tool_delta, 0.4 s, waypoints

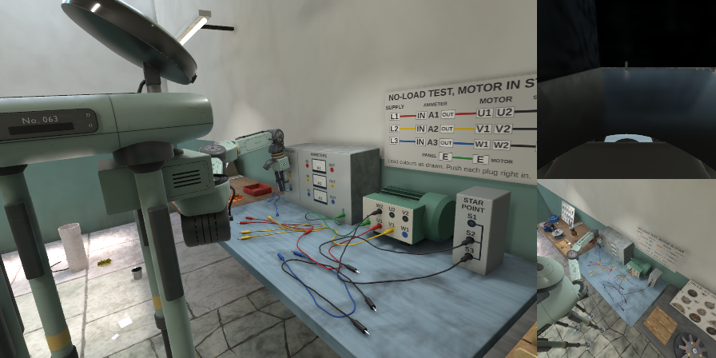R 48 345 1292, 13 99 8, 52 0 -85, 26. Base. Camera 437, -2 23 97, 100 8 0

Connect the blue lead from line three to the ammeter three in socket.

R473506462498500518500 B500500500
